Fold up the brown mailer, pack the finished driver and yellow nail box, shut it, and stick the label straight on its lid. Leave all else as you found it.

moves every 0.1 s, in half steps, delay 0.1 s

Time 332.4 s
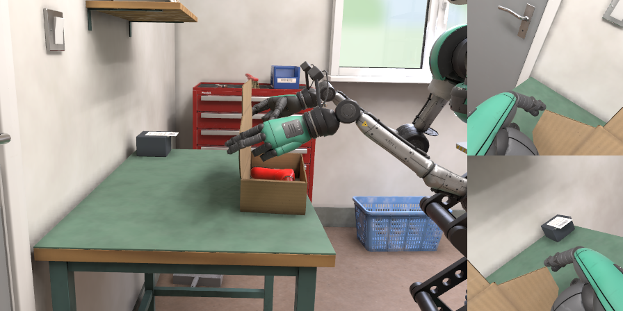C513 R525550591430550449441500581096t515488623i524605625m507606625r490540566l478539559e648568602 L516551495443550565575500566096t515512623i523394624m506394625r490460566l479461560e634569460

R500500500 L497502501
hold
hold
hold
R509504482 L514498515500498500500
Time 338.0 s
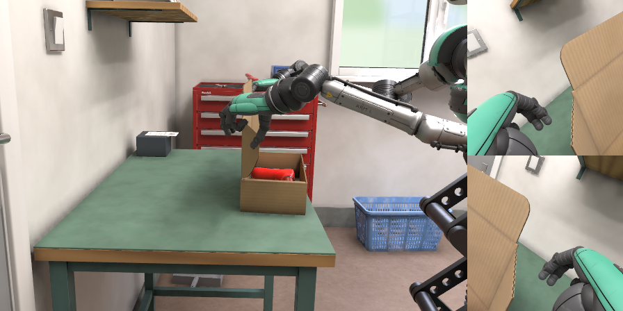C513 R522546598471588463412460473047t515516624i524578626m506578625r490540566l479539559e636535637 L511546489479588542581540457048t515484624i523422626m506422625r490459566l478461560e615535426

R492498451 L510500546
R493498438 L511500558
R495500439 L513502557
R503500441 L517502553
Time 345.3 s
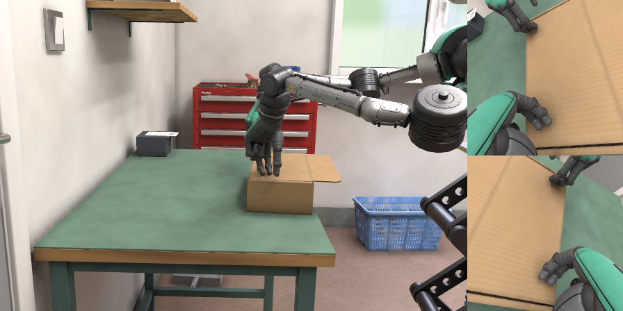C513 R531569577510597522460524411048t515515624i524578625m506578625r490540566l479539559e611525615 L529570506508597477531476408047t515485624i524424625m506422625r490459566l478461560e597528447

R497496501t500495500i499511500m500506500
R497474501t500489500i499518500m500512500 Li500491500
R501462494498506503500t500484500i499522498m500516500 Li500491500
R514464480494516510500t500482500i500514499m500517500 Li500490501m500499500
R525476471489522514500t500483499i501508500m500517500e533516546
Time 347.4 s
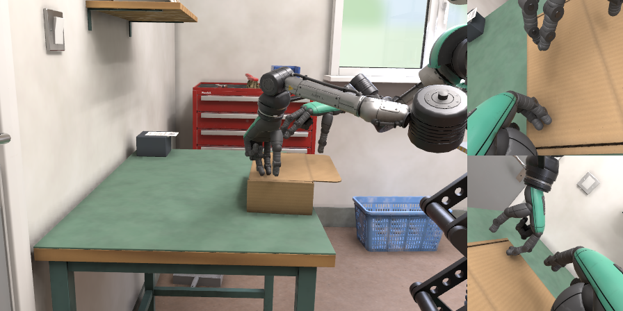C513 R553557535456590493414456475096t515488623i524605624m507606625r490540566l479539559e632553616 L528569506508597478531476408048t515485624i524422625m506421625r490459566l478461560e597528447

R515518455489522514500e508532451
R509522470494514510500e507520469
R503528488
R501526498
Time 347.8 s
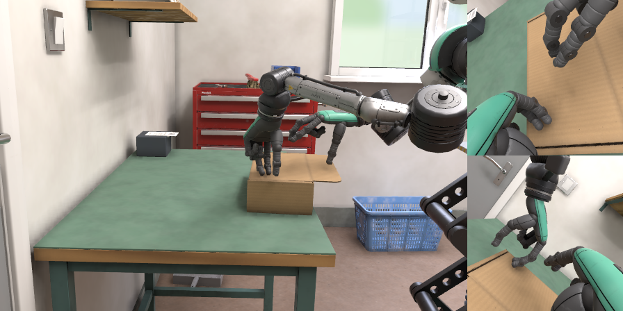C513 R556561527448585494416447490096t515488623i524606624m507606625r490540566l479539559e634559609 L528569506508597478531476408048t515485624i524422626m506421625r490459566l478461560e597528447

hold
hold
R497502501 Li500489500
Rt500499500
hold
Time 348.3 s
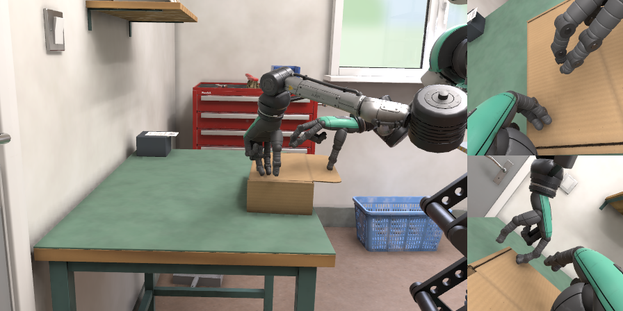C513 R556563527448585494416447490096t515488623i524605624m507606625r490540566l479539559e635559609 L528569506508597478531476408048t515485624i524422625m506421625r490459566l478461560e597528447

L497508501t500503500i500486500m500497500
R498504503t500498500 L493496500499498502500t500508500i500480499m500492500
R500506507 L484486500503496502500t500511500i500475498m500490500
R498512508 L469490497515494507500t500508500i500480497
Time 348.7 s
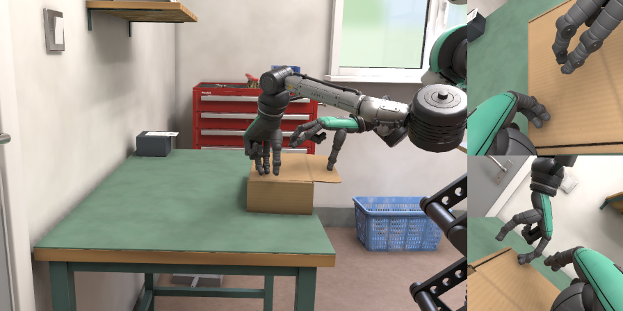C513 R556564527448585494415447490096t516488623i524605624m507606625r490540566l479539559e635559609 L527568506508597478532477408068t515492624i524404625m506414625r490459566l478461560e596528448

R497514505 L455496494526492511500i500501500
R495518501 L452508490529492513500i500511501
R493520500t497499500 L456516492528492512500i500512502
R492522502 L468530499i500507501
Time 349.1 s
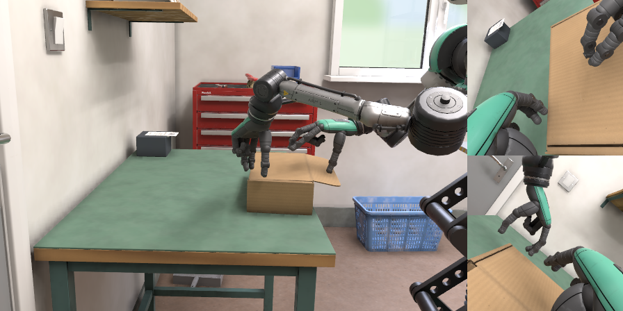C513 R556566528448585494415448490096t517487623i524605624m507606625r490540566l479539559e636559610 L518569505501600497538497407072t515496624i524408625m506411625r490459566l478461560e598530447

R489524503t497500500 L484538504506498501500
R488524504 L498540503
R486520503t496501500 L504538500
R481518505 L503524499
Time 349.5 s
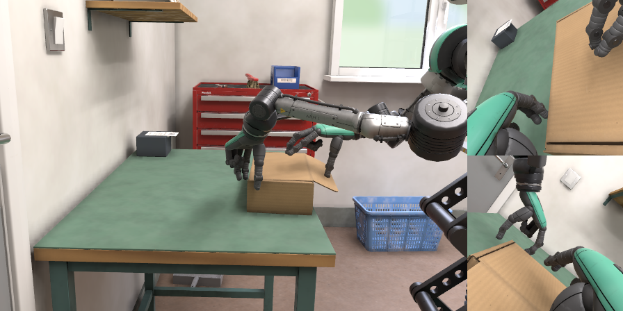C513 R554569528449586494415448490096t517486622i524605624m507606625r490540566l479539559e636559609 L517577506500600500539500408070t515496624i524410626m506411625r490459566l478461560e598533449

R474514505 Le501498494
R471506506t496504501
R473498507
R481496505t496509503
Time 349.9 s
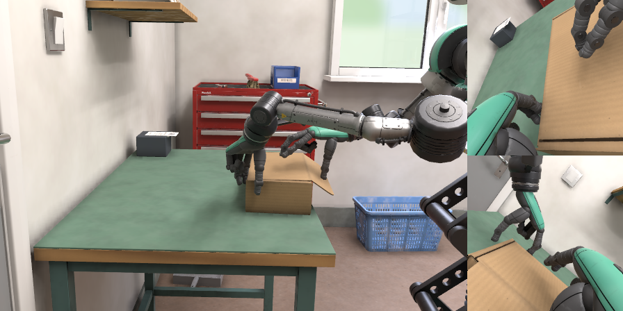C513 R550569528449586494415449490096t514480620i524605624m507606625r490540566l479539559e634559609 L516578506500600500539500408071t515496624i522409625m506411625r490459566l478461560e598533448

Rt498512504 Li502502500
Rt499514505
Rt499516505 L503500502500502500500i503502500
R493504503t500516505 Li503503500
R490510501t501517506
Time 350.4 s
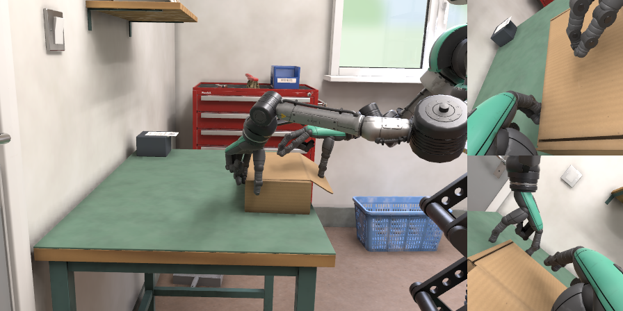C513 R549569528449586494415449490096t513481620i524605624m507606625r490540566l479539559e634559609 L516578506500600500539500408071t515496624i522410625m506411625r490459566l478461560e598533448

R484516500t501518506 Li504503500
R480516498t501520506e494496499
R478514498t502521506
R475506499t504522507
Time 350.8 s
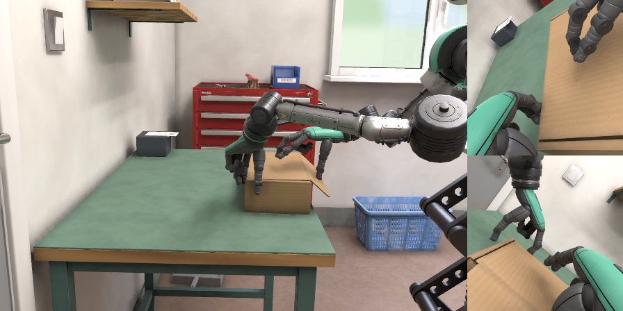C513 R548571528450586494414449490096t512482620i524605624m507606625r490540566l479539559e633558608 L516578506500600500540500408071t515496624i523410625m506411625r490459566l478461560e598533448

R474500496t505523507
Rt505525507 Li504504501
R487496499t506527508 Li505504501
Rt507530509
